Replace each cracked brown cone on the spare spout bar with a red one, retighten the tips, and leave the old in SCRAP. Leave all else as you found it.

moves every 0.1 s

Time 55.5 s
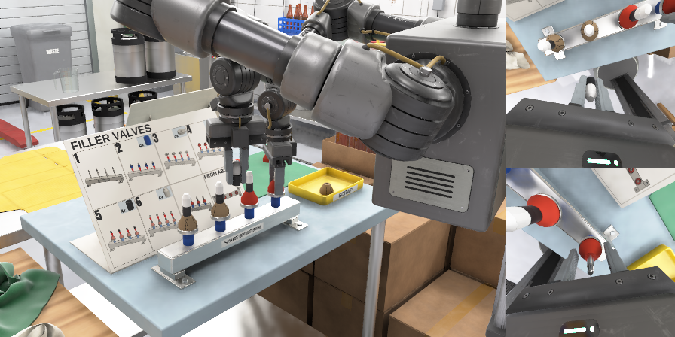C522 R515632543500600500483500599048e551533582 L492607495500600500597500524017e464516446

R500486500500500500507
R500474500
R501463500500500500512 L501500501
R505458504e514468503 L503500506500499500500
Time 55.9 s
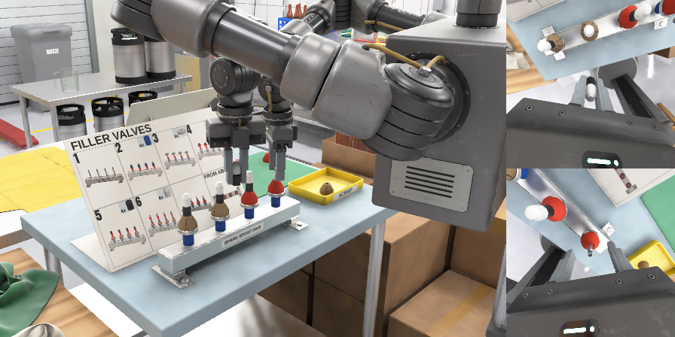C522 R515621544500600500483500599060e553526582 L492608495500600500597500524017e464516446

R510458510e520467507 L507500513500498500500
R518468520e527474515 L512499524500498500500
R525478529 L517499536500497500500
R532490537 L521500545500496500500
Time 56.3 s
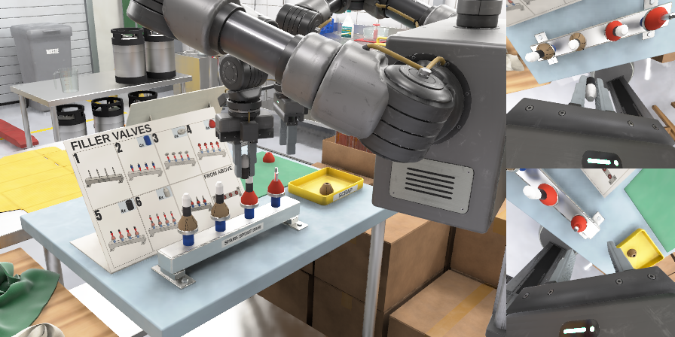C522 R523608552500600500483500599060e564516588 L497607506500600499596500528017e468516455

R535497540500500500505 L524501550500495500500
R537501540 L524500550501495500500e529502543
R536500539 L523500547501495500500e531501540
R536499539500500499497 L520499544501496500500
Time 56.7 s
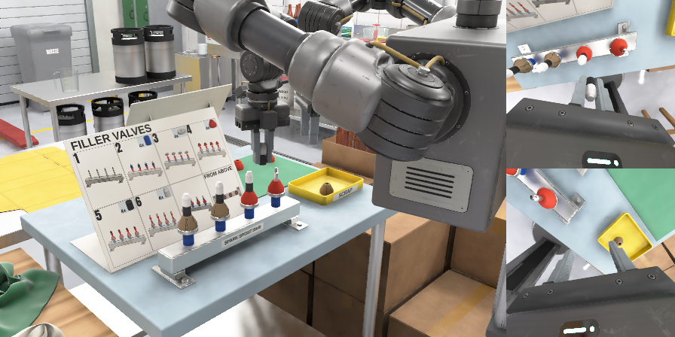C522 R538608569499600500483500599065e582516600 L507608527500600499594500535017e480517473

R536499539e547501520 L519500540501496500500
R536500539e547502517 L516504535501495501500
R535500539e548504515 L514508529500494501500
R532500535 L510512521500493500500
